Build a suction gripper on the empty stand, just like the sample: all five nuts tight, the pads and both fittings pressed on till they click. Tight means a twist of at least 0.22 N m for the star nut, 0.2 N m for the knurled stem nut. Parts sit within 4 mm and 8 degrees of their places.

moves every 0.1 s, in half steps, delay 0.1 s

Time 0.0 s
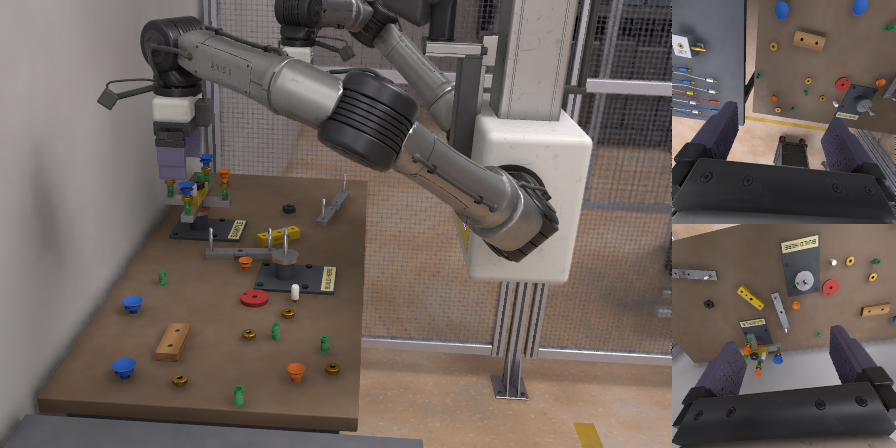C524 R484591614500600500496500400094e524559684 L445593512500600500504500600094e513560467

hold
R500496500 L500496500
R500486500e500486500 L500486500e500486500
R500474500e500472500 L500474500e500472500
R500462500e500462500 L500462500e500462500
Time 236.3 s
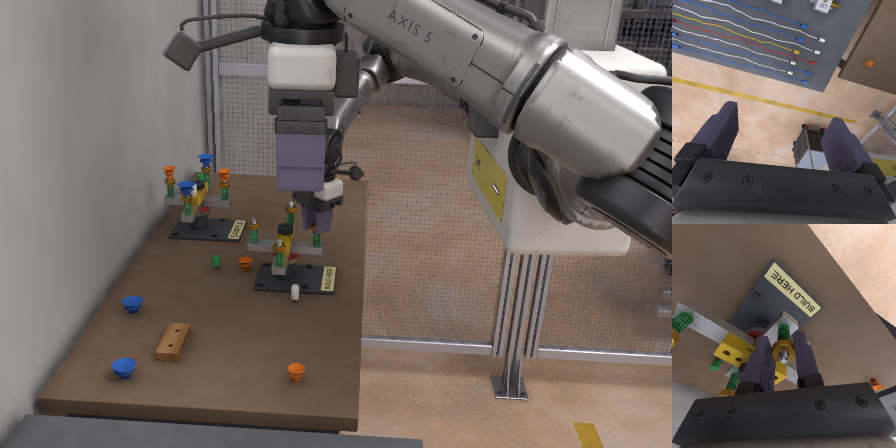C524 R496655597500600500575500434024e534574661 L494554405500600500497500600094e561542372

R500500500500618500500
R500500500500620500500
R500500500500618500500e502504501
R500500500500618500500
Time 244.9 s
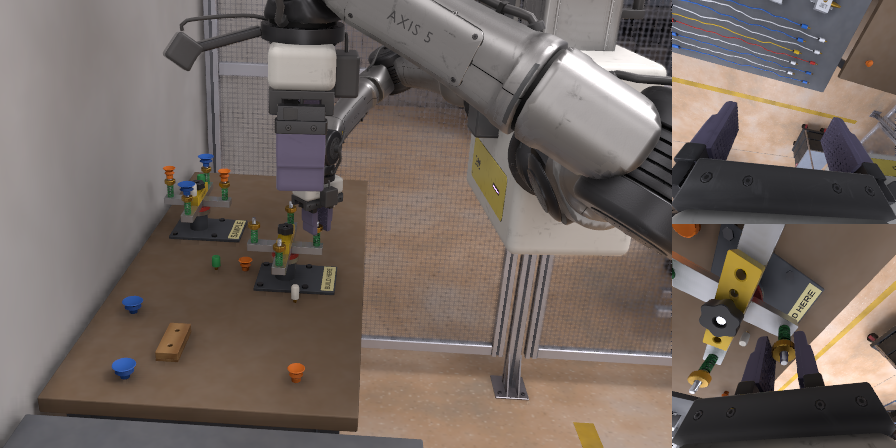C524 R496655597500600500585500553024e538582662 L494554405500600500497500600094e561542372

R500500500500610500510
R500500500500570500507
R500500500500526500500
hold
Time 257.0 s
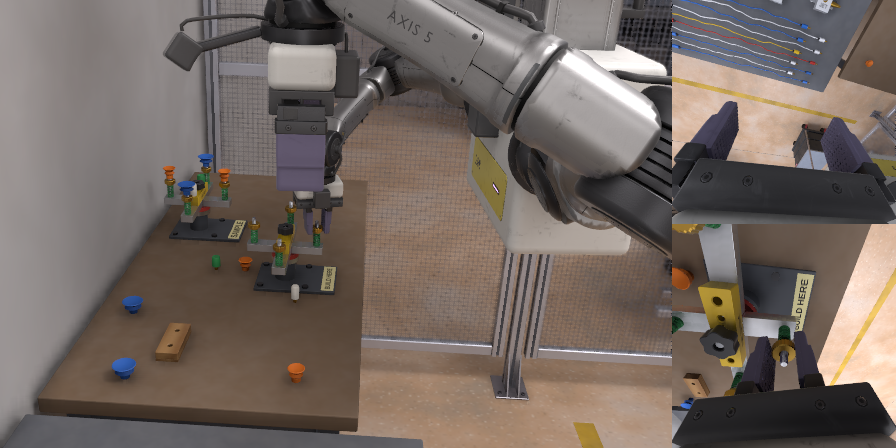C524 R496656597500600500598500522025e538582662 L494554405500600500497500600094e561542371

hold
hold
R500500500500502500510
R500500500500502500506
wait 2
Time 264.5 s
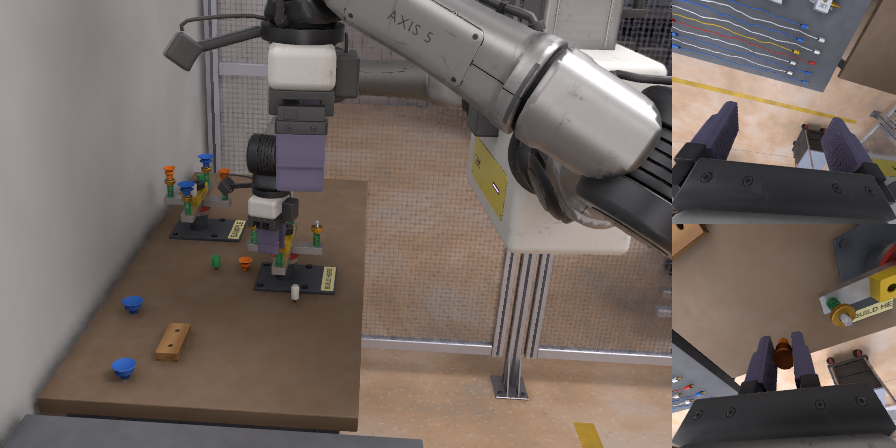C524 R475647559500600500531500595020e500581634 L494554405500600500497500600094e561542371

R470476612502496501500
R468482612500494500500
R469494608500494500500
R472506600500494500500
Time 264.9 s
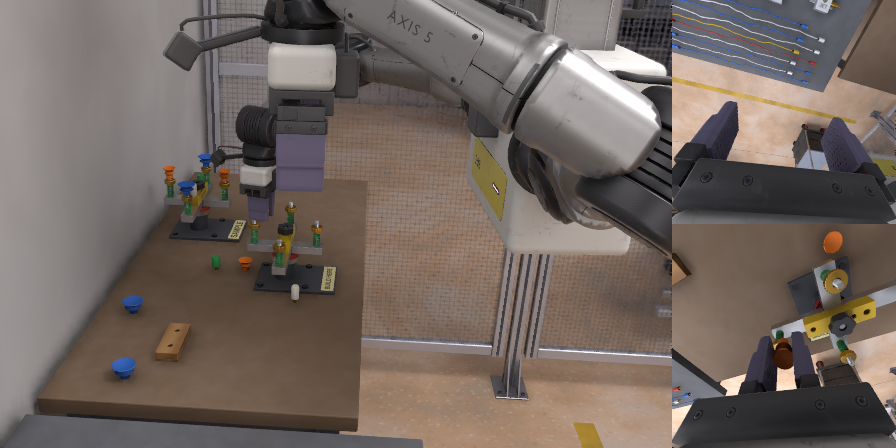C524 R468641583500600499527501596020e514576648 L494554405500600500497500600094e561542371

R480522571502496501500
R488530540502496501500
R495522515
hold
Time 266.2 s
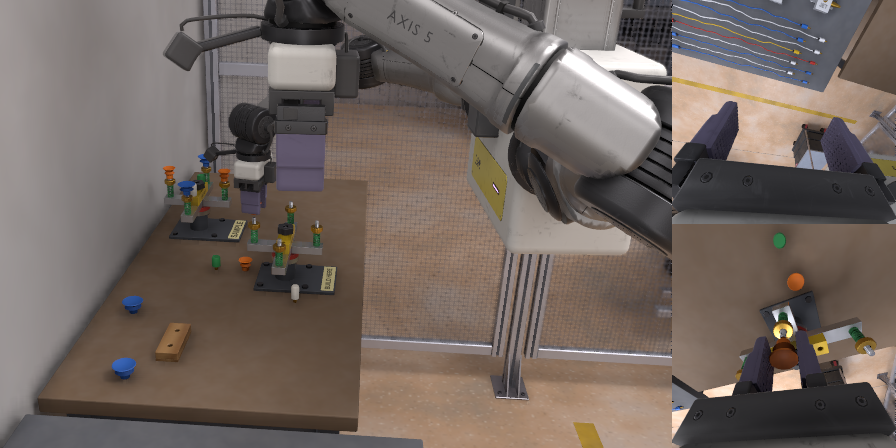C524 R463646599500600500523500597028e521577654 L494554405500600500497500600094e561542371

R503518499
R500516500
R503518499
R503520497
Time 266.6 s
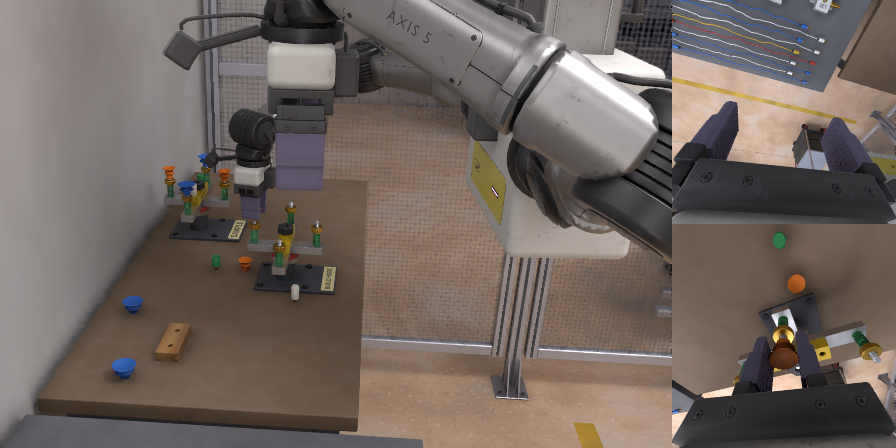C524 R463649599500600500523500597028e520580653 L494554405500600500497500600094e561542372

R503518499
R504522499
R505522498
R505520498
R505514498
R503506499
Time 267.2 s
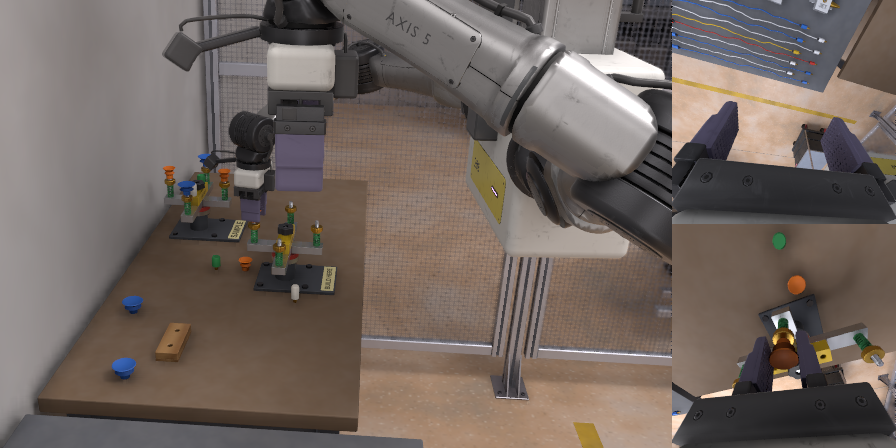C524 R463650599499600500523500597028e520580653 L494554405500600500497500600094e561542372

R503500499
R501496498
R501494498
hold
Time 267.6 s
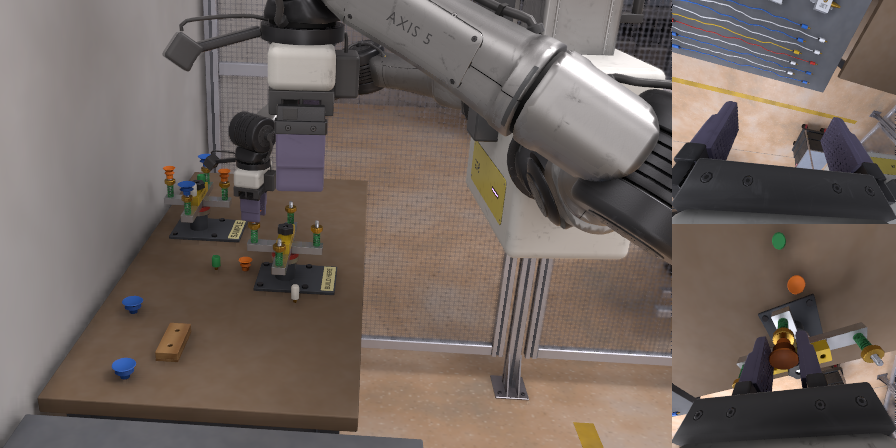C524 R463650599500600501523499597028e520580653 L494554405500600500497500600094e561542372

hold
R501494498498500499510
hold
hold
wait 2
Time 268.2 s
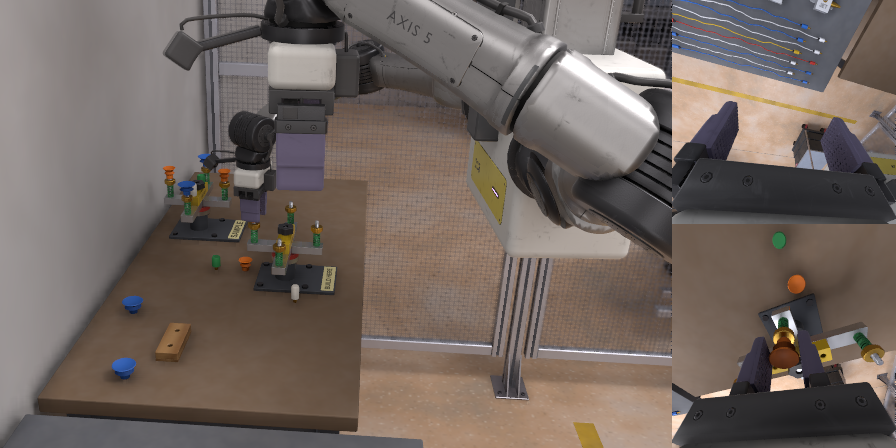C524 R463649599500600501523499597036e520580653 L494554405500600500497500600094e561542372

hold
R500488500498500499505
R499464502500502500500
R494448511499512497500
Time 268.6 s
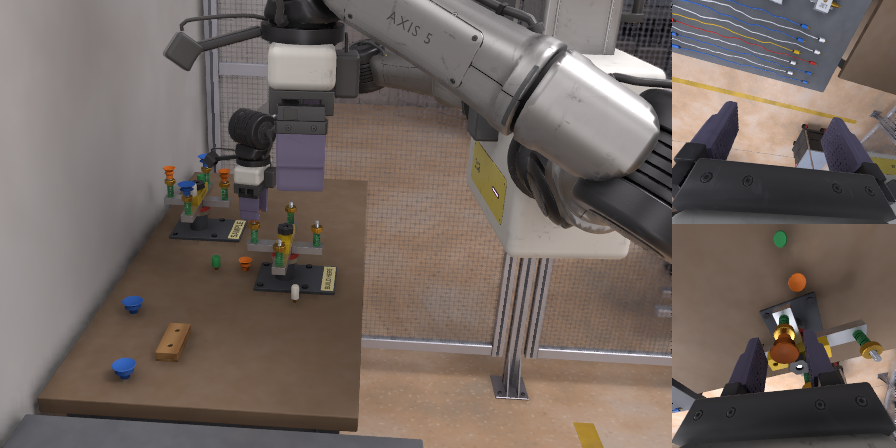C524 R463647599500600500523500597043e520580653 L494554405500600500497500600094e561542372

R484448522497530490500
R474478533494544485500
R466522543493550485500
R469566540492546487500e485520488
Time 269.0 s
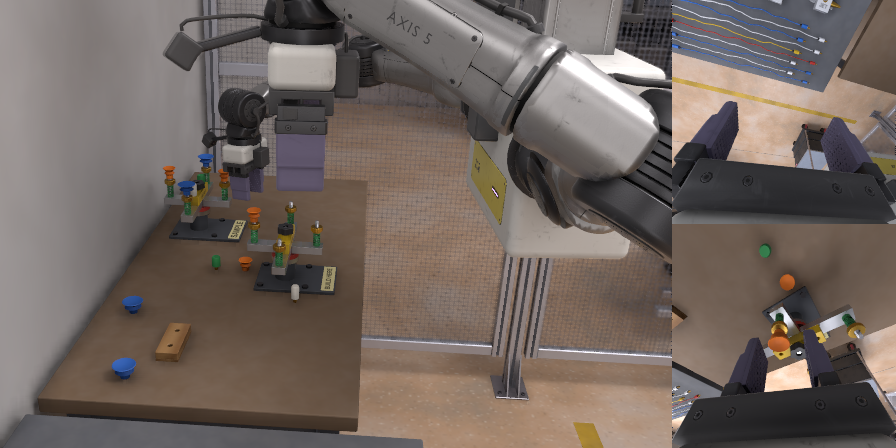C524 R459640605507600496546500589043e521577654 L494554405500600500497500600094e561542372

R476592532493536489500
R485604518496526494500
R493604508497518497500
R499590504499510497500
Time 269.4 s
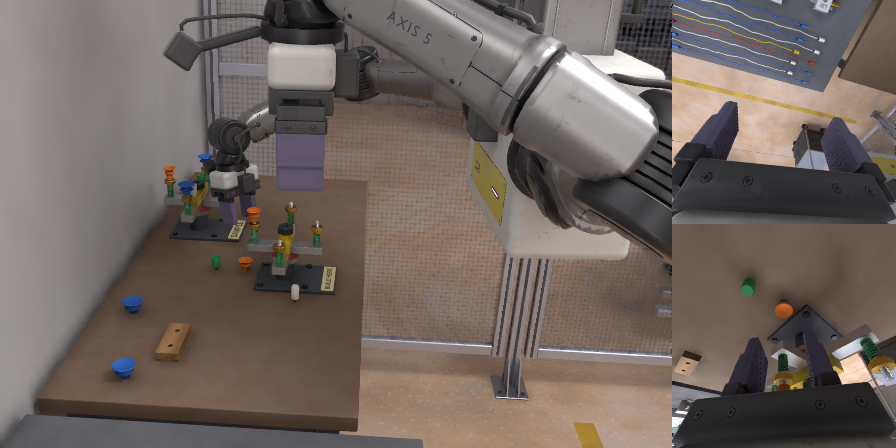C524 R455659611512599489567500575043e517584651 L494554405500600500497500600094e561542372

R499566502
R498538499
R500516500
hold
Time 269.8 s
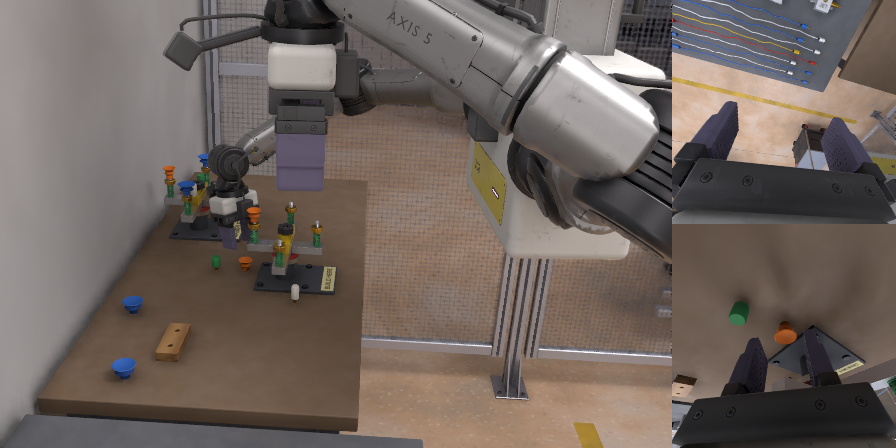C524 R454672611513598488569500573043e515590647 L494554405500600500497500600094e561542372

hold
hold
R501516498
R504534495
R506546494
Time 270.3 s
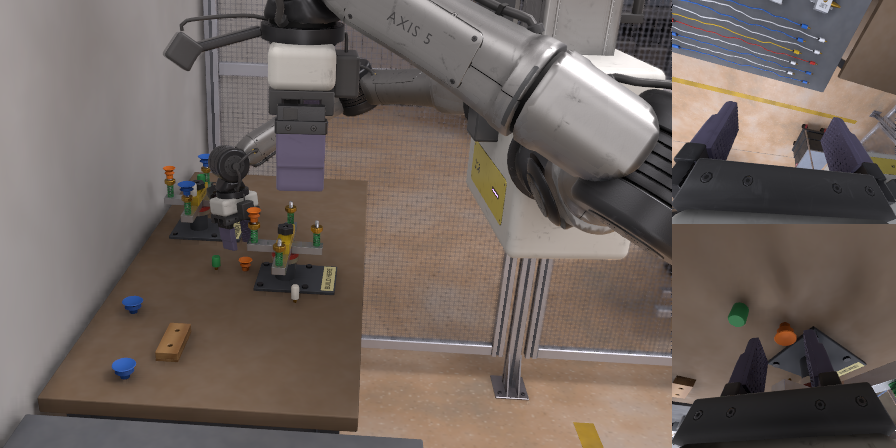C524 R454673611513598488569500573043e515591647 L494554405500600500497500600094e561542372

R506546494
R506534496
R503520499
R500510500
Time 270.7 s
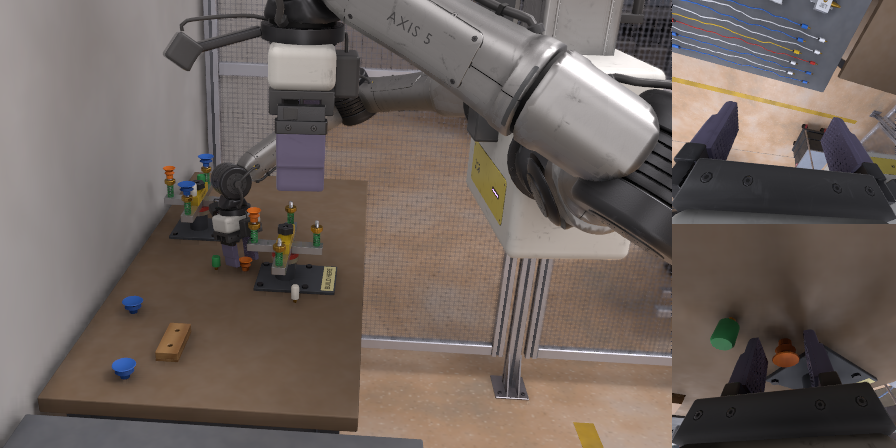C524 R456682609513598488568500573043e514596645 L494554405500600500497500600094e561542372

hold
R500504500500500500460
R500504500500500500460
R500502500500500500460
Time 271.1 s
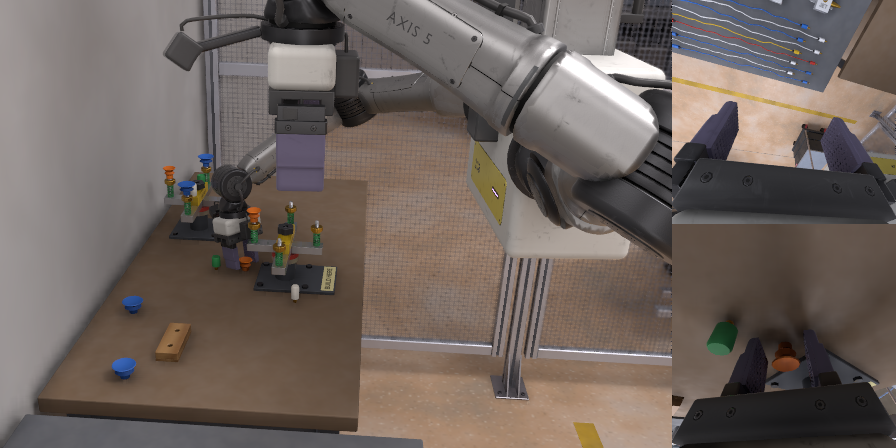C524 R456683609513598488568500573043e514596645 L494554405500600500497500600094e561542372

hold
R500502500502500501460
hold
hold
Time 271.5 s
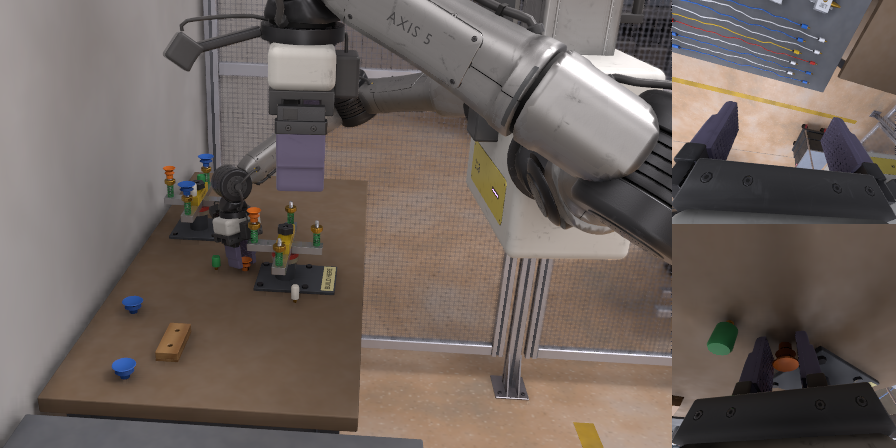C524 R456683609513598488568500573026e514596645 L494554405500600500497500600094e561542372

hold
hold
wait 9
R500498500
R500490500
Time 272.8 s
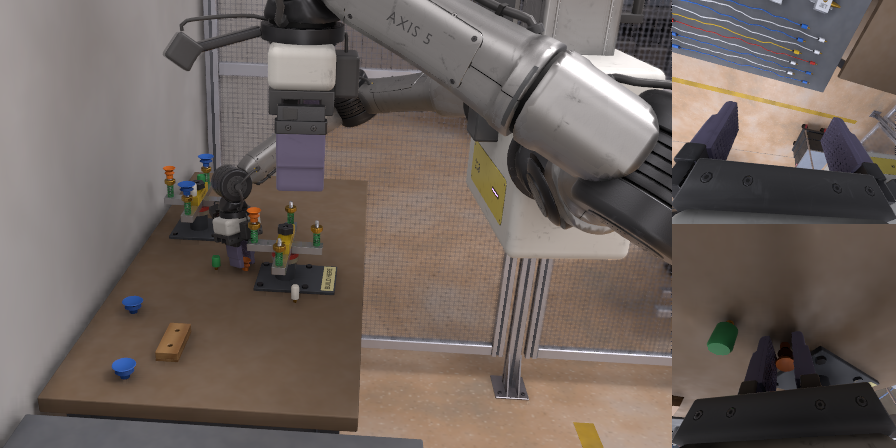C524 R456683609513598488568500573020e514596645 L494554405500600500497500600094e561542372

R497470501
R494446504e504470512
R496420505e512454521
R499402502
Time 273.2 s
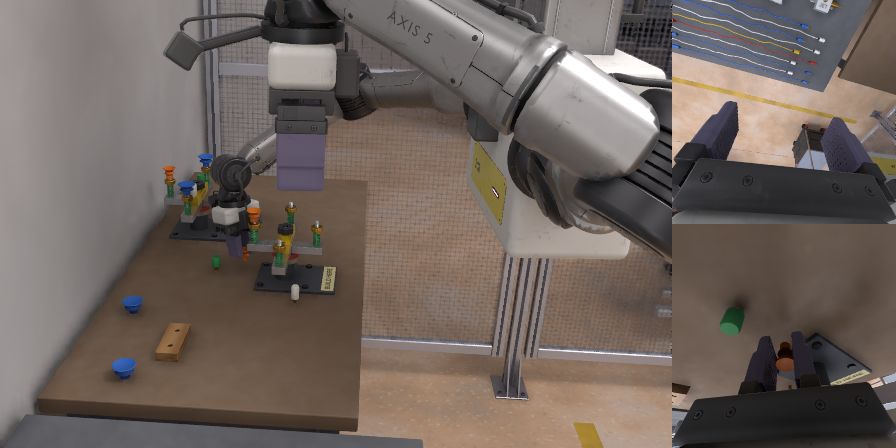C524 R455675610512599488568500573020e514593646 L494554405500600500497500600094e561542372

R504392499498496499500
R507390498498492499500
R523394493501482498500
R546404484501472498500
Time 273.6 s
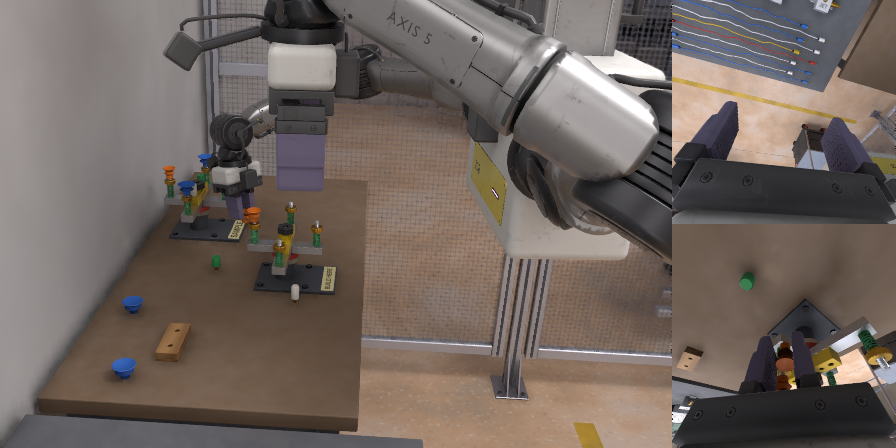C524 R456651610512599488565501576020e519583652 L494554405500600500497500600094e561542372

R570424476500464500500
R588448471501460498500
R600474467499458497500e544486526
R605498465499456497500e538494519
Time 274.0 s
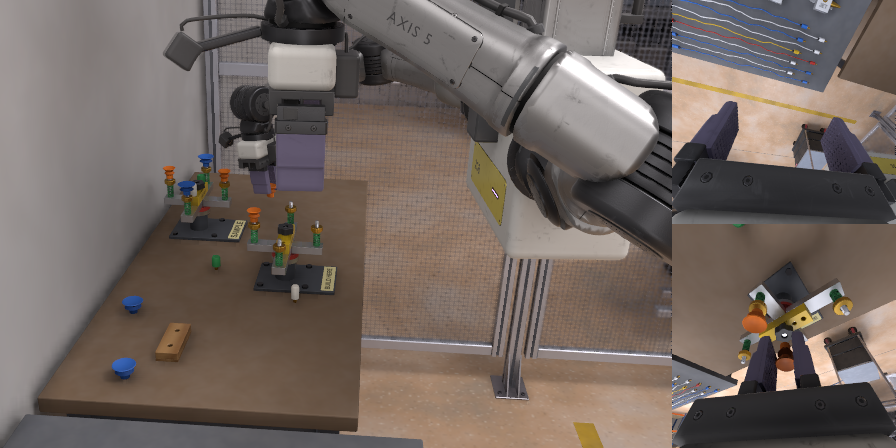C524 R472637605515599493543500590020e527577658 L494554405500600500497500600094e561543372

R600522467499456497500e531504515
R586538471501458498500e521508512
R558542480500466500500
R531538490498478499500
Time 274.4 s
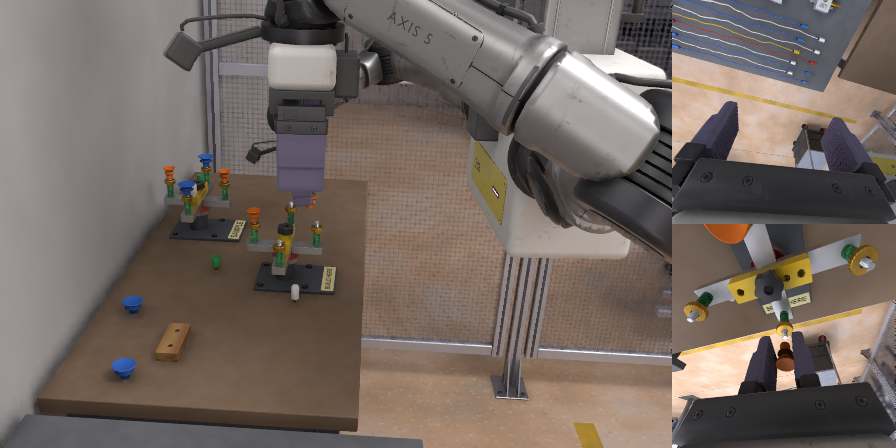C524 R492642598517599498513500599020e533577661 L495554405500600500497500600094e561542372

R512524496498490499500
R503508499500496500500
hold
hold
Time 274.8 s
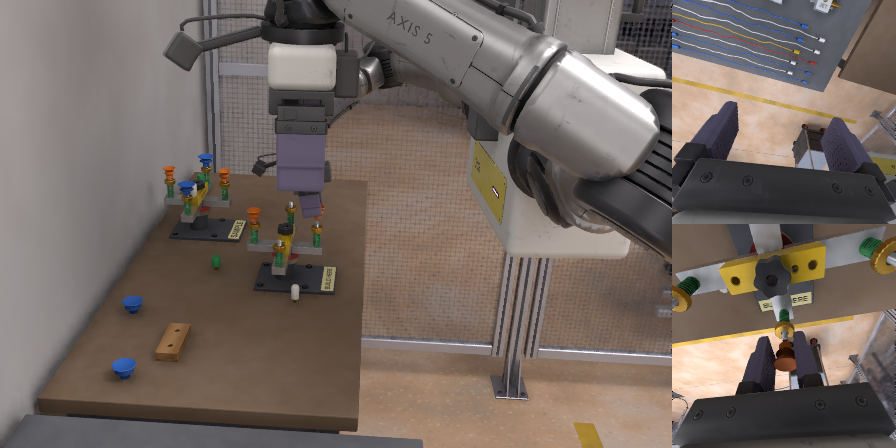C524 R494646597517599499505500600024e533578661 L494554405500600500497500600094e561542372

hold
hold
hold
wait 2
R500508500
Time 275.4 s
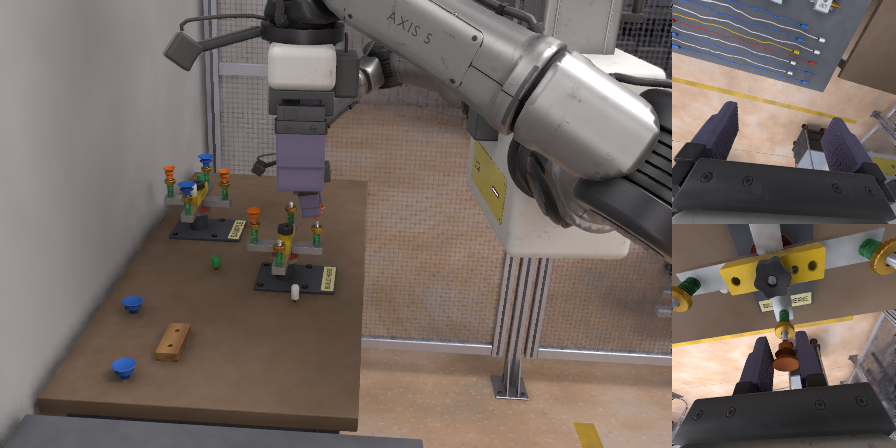C524 R494646597517599499505500600027e533578661 L494554405500600500497500600094e561542372

R500516500
R500518500
R500516500
R502516501
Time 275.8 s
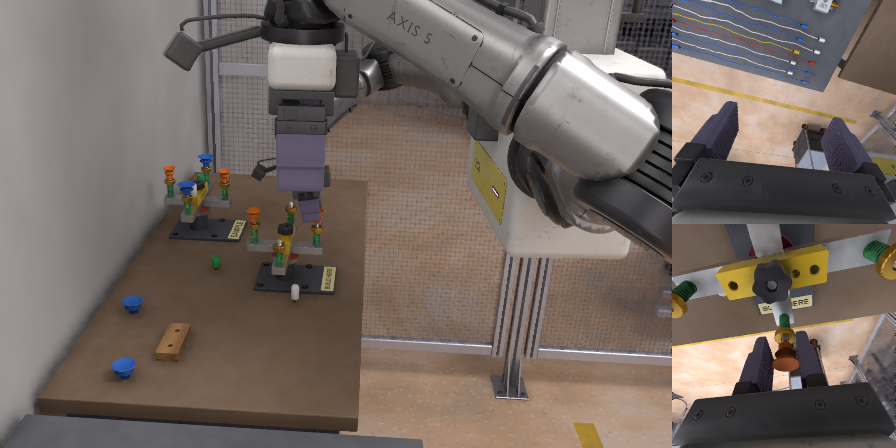C524 R494649597517599499505500600028e533579661 L494554405500600500497500600094e561542372

R502516501
R504520499
R504524499
R504524499
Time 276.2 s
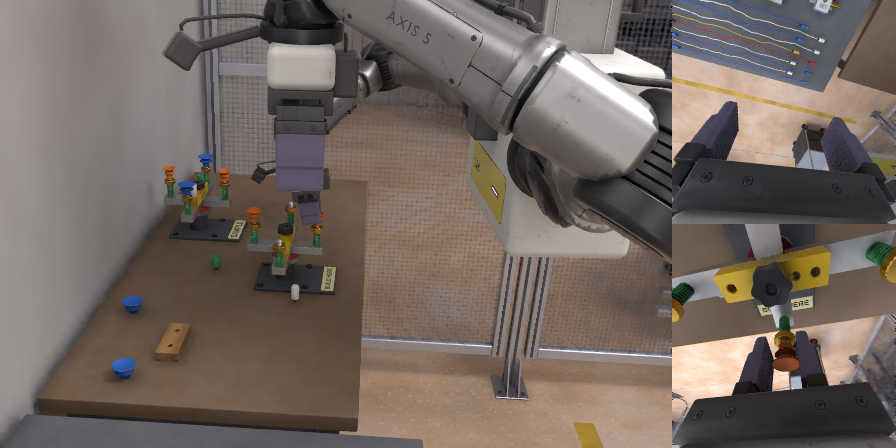C524 R494650597518598499505500600028e533580660 L494554405500600500497500600094e561542372

R504522499
R504516499
R502508501
R500502500
R500498500
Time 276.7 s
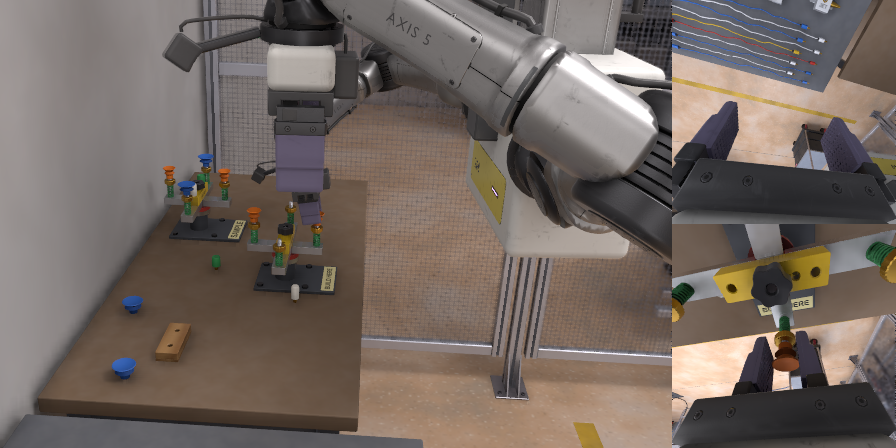C524 R494650597518598499505500600028e533580660 L494554405500600500497500600094e561542372

hold
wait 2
R500498500500500500510
hold
hold
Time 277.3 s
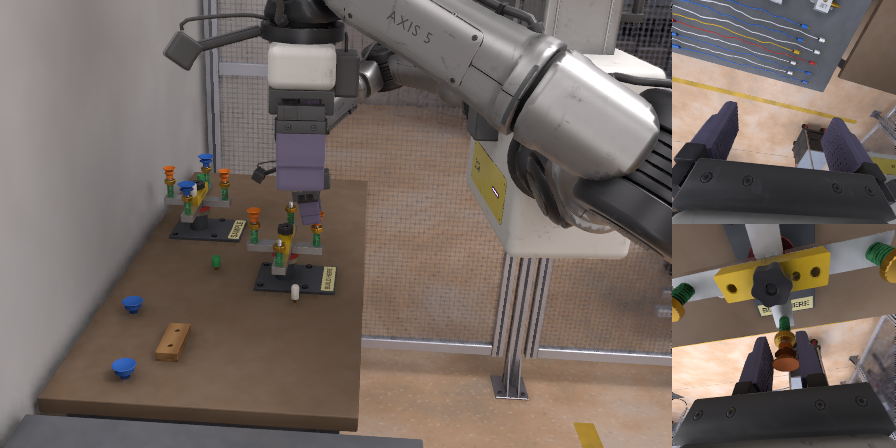C524 R494650597517598499505500600028e533580661 L494554405500600500497500600094e561542372

hold
hold
hold
R496486501500498500494
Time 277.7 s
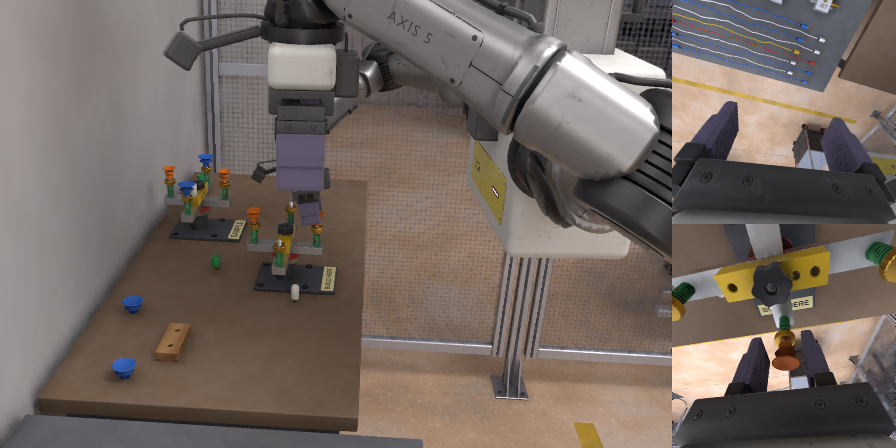C524 R494649597517598499505500600038e533580661 L494554405500600500497500600094e561542372

R491460501500494500500
R473444505501476503500
R444444514500448506500
R413454519499430510500
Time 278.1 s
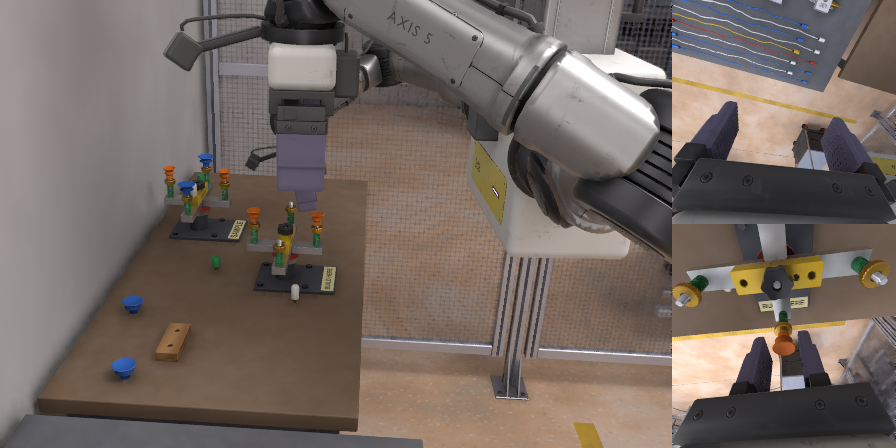C524 R490641598516599501492500600032e533578661 L495554405500600500497500600094e561542372

R393468520497424509500e457482479
R384488523497422509500e449490470
R380504524495424509500e446496466
R385526521494426506500
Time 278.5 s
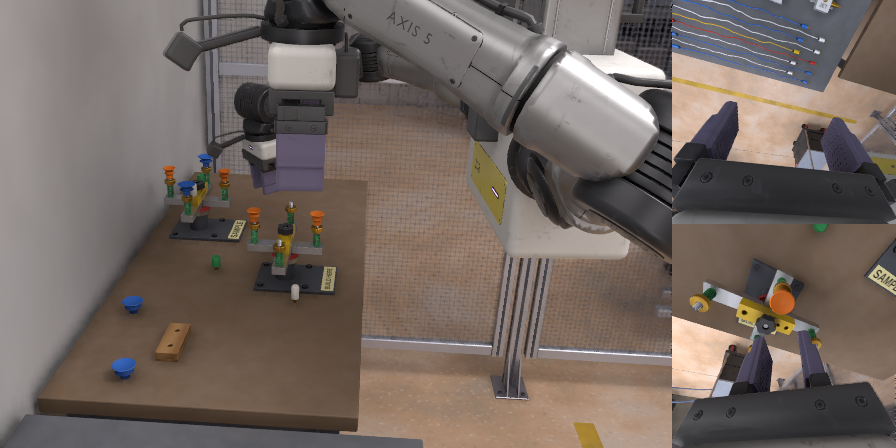C524 R467635603507600505440500580032e524575656 L494554405500600500497500600094e561542372

R391546521494426506500
R407572518494432506500
R432594512494442506500
R458610506494456504500
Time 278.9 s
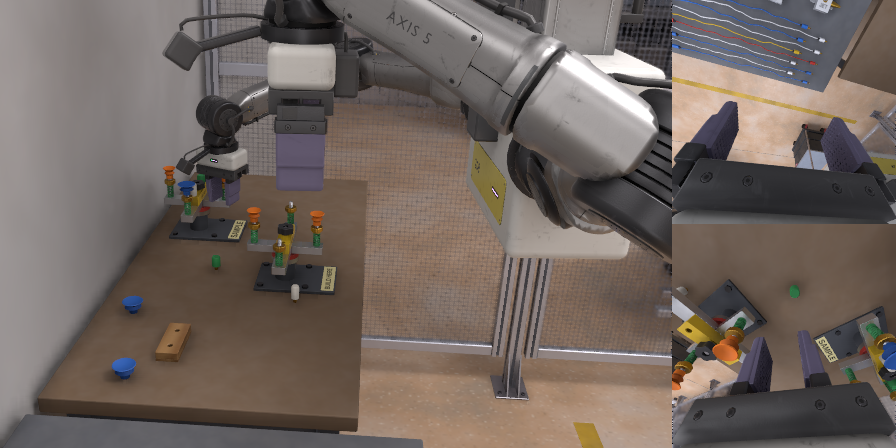C524 R445647607502600502408501540032e513578648 L494554405500600500497500600094e561542372

R480616504497472503500
R496602501499486502500
R502576501
R502548501
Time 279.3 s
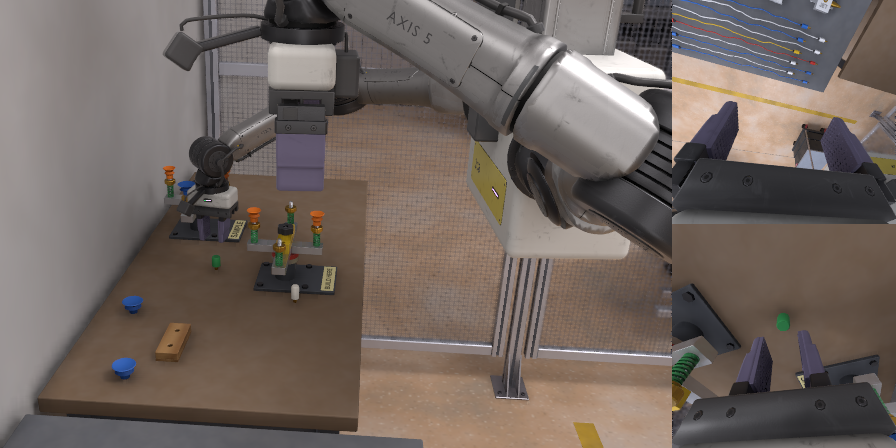C524 R441668607501600500403501522032e508589642 L494554405500600500497500600094e561542372

hold
hold
hold
hold
R502516501
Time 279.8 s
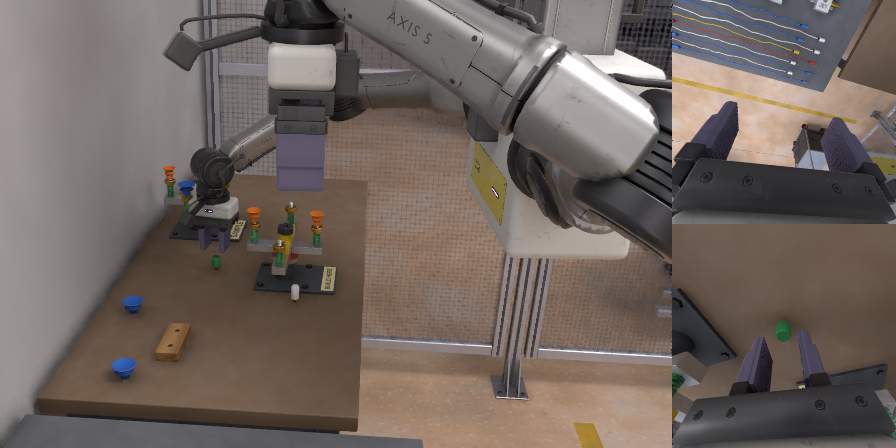C524 R441672607500600500403500523032e508592640 L494554405500600500497500600094e561542372

R502530501
R502538501
R500536500
R500526500e494506492
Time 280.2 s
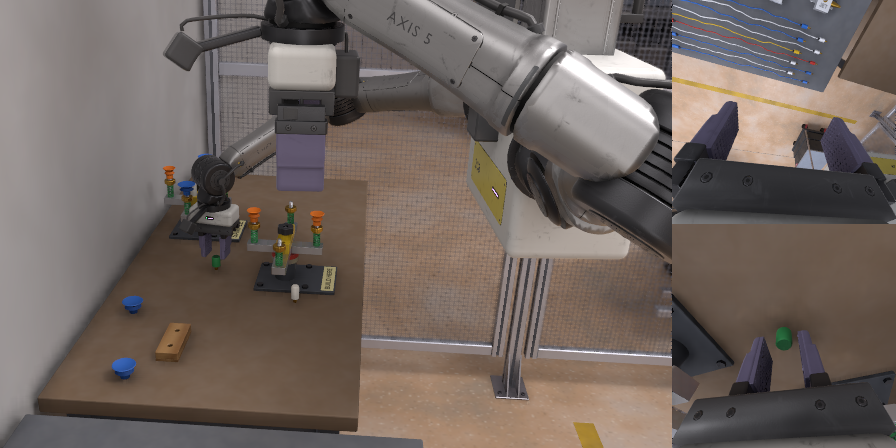C524 R441677608500600500403500523032e507595639 L494554405500600500497500600094e561542372

R500516500
R500506500
hold
hold
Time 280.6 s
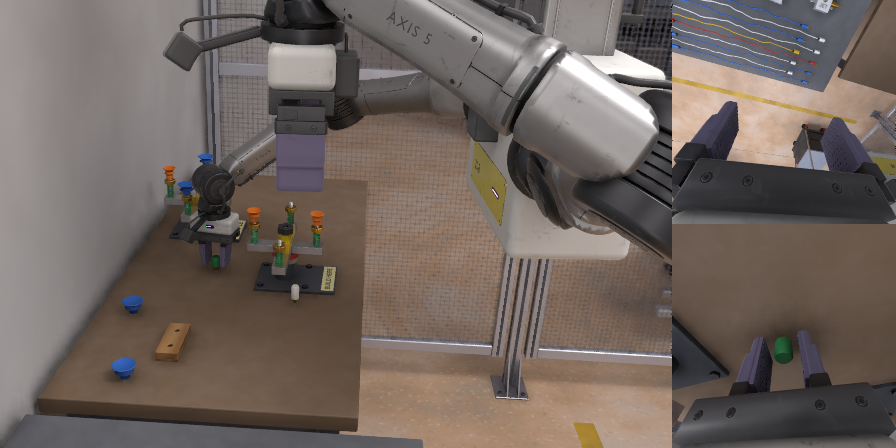C524 R441681608500600500403500523032e506596638 L494554405500600500497500600094e561542372

R500500500500500500468
hold
hold
hold
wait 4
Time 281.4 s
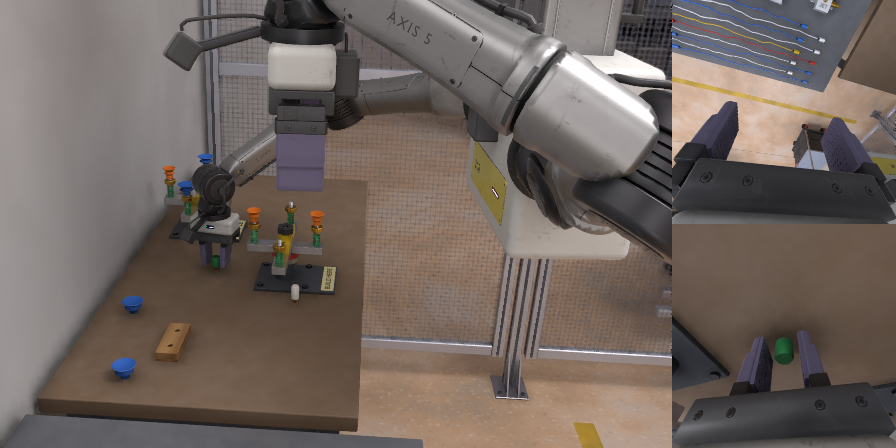C524 R441682607500600500403500523027e506596638 L494554405500600500497500600094e561542372

hold
hold
R500496500
R500476500
